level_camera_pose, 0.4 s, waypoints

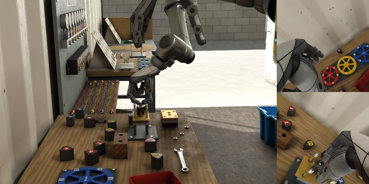R 3 377 1284, 0 100 0, -100 0 6, 0, tips 18 42 122, 19 63 124, 7 48 68, -11 46 61. L 60 83 730, 0 100 0, 100 0 2, 104, tips 9 10 133, 25 -112 135, 6 -113 135, -11 -113 131. Base. Camera 1349, 0 25 97, 100 2 0
R501594571500600500400500506000t500500500i500500500m500500500r500500500 L515521432500600500600500502104t500500500i500500500m500500500r500500500 B500500500

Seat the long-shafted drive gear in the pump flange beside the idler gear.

R501595571499600500400499499000t501513494i503486493
